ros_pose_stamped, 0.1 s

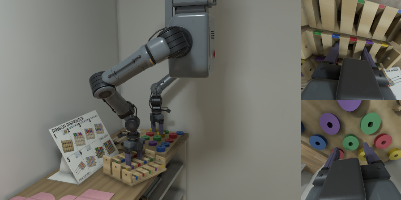R 310 -444 71, 0 0 -100, 78 -63 0, 76. L 297 40 54, 0 0 -100, 47 88 0, 68. Base. Camera -230 1409 677, 29 -94 -20, -96 -29 -3
right_pose: {position: {x: 0.3102, y: -0.4440, z: 0.0710}, orientation: {x: 0.902, y: 0.431, z: -0.002, w: 0.001}}
right_gripper: {position: 0.0760}
left_pose: {position: {x: 0.2974, y: 0.0404, z: 0.0544}, orientation: {x: -0.240, y: -0.971, z: 0.000, w: 0.000}}
left_gripper: {position: 0.0683}
base: {forward: 0.0000, left: 0.0000, turn_left: 0.000}

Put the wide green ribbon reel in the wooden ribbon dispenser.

right_pose: {position: {x: 0.3117, y: -0.4442, z: 0.0715}, orientation: {x: 0.902, y: 0.431, z: -0.002, w: 0.000}}
left_pose: {position: {x: 0.2983, y: 0.0400, z: 0.0575}, orientation: {x: -0.240, y: -0.971, z: 0.001, w: -0.002}}
left_gripper: {position: 0.0583}
